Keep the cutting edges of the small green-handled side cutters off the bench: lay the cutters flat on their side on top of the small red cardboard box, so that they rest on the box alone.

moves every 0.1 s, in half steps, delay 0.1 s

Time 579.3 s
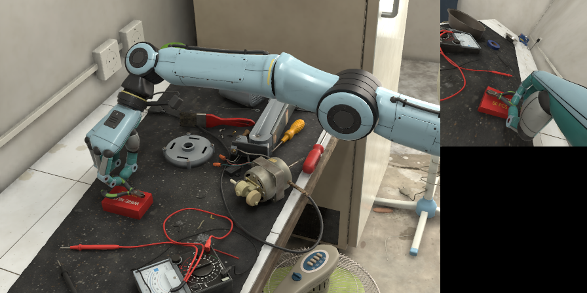C535 R431700504492599489440487421000t521543628i523565631m508554575r488551567l474550560e549652493

R494506504500496502500
R492510503498494502500
R494510504498494502500
R494510502
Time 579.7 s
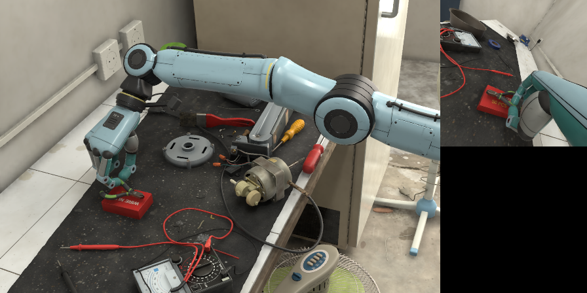C535 R430701504492599489442486420000t521543628i523565631m508554575r488551567l474550560e548656494

R498512502
R498512500
R500514500
R500516500
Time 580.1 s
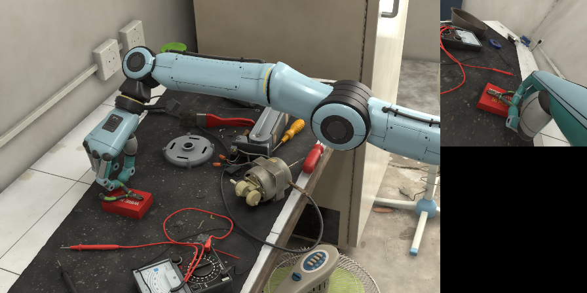C535 R429703504492599488443486419000t521543628i523564631m508554575r488551567l474550560e547659495

R500514500
R500514500
R500516500
R500518500
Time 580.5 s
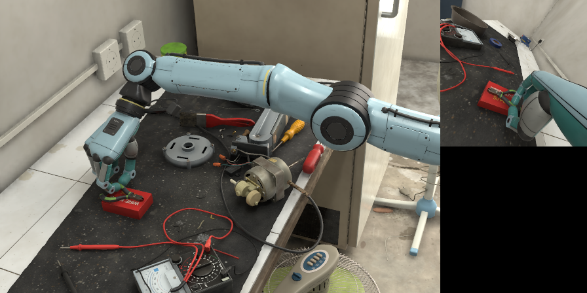C535 R429705504492599488443485419000t521543628i523564630m508554575r488551567l474550560e547659495

R500516500
R500498500
hold
R500498500
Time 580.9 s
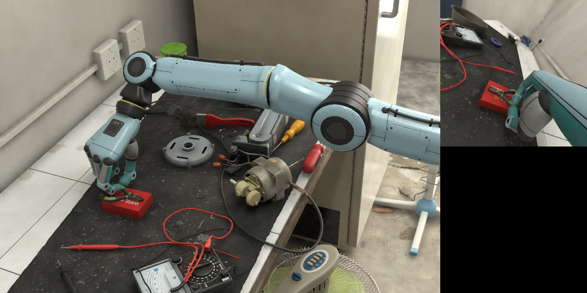C535 R429705504492599488443485419000t521543628i523564630m508554575r488551567l474550560e547659495

hold
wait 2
Rt501513494i502488493
Rt500504498i500496498
Rt500499500i500501500
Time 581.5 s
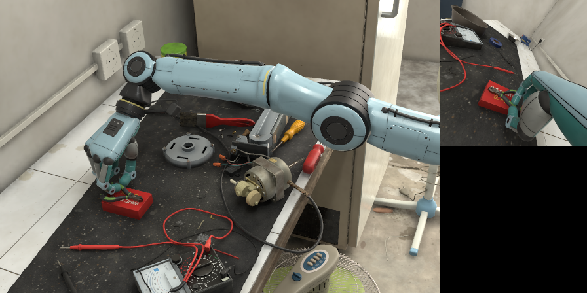C535 R429705504492599488443485419000t521543628i523564630m508554575r488551567l474550560e547659495

hold
Rt500499500
Rt500499500i500501500
Rt500496500i499504500
Rt501495500i500505500
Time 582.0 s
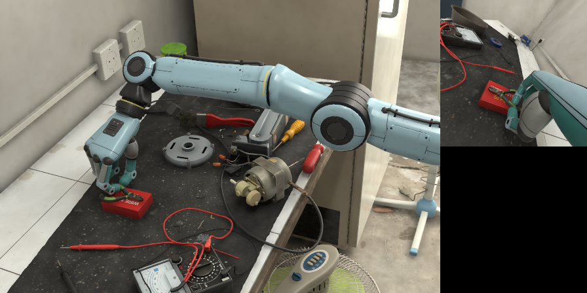C535 R429705504492599488443486419001t521541628i523566630m508554575r488551567l474550560e547659495

Ri500504500
Rt500499500m500499503r500499502l500499502
R500496500t499502500i499502500m500498507r500497504l500499504
R500488500t499503500m500498509r500496505l501497507
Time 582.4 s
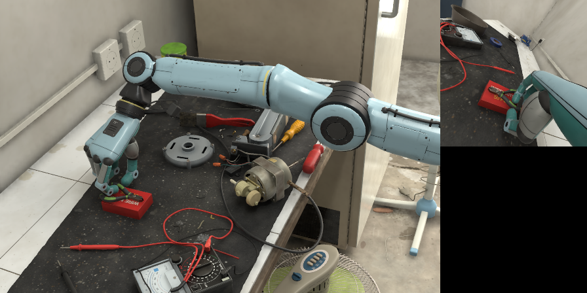C535 R429705504492599488443486419007t522537628i522571630m508553577r488551568l473550561e547659495

R502474500m500499509r500498507l501499504
R502452500m500500503r500500505l502497504
R504430502t500501500m500500503r500499504l501499503
R507412513m500500503r500500503l501499503
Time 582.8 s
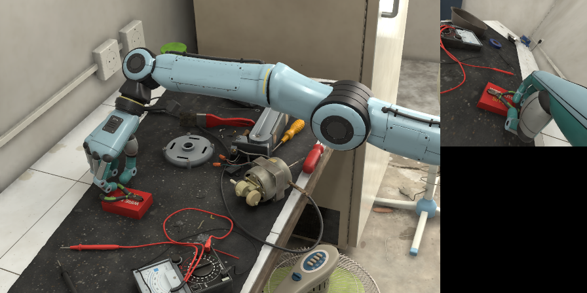C535 R429700504492599488443486419005t521539628i521572630m508552585r488548575l475546567e547658495

R516404521m500500503l500500502e495508518
R524410530r500501502l500500502e492532523
R522440524e494532520
R515470513e495530512
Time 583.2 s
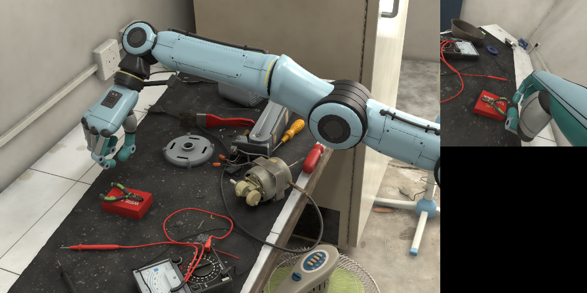C535 R431685508491599489443486419004t521540628i521572630m508551588r488548578l474546570e546662498

hold
hold
hold
hold
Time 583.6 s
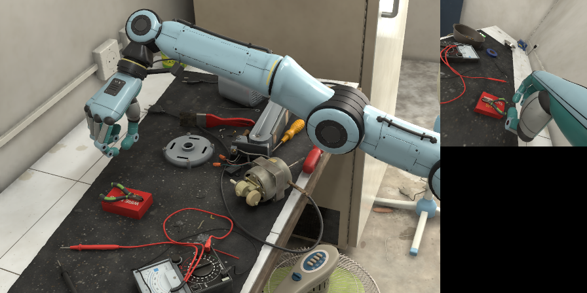C535 R433684509491599488443486419004t521540628i521572630m508552588r488548578l474546571e545663499

hold
hold
hold
hold
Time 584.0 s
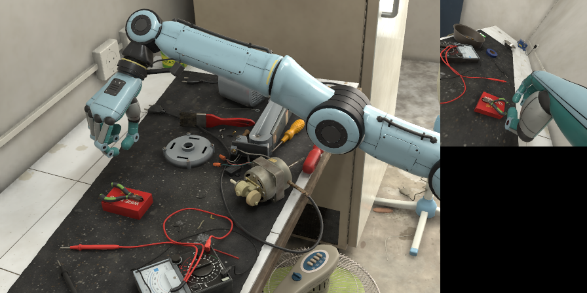C535 R433684509492599488443486419004t521540628i521572630m508552588r488548578l474546571e545663499

hold
hold
hold
hold
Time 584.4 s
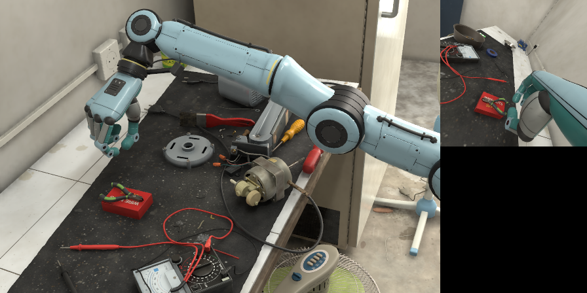C535 R433684509492599488443486419004t521540628i521572630m508552588r488548578l474546571e545663499

done
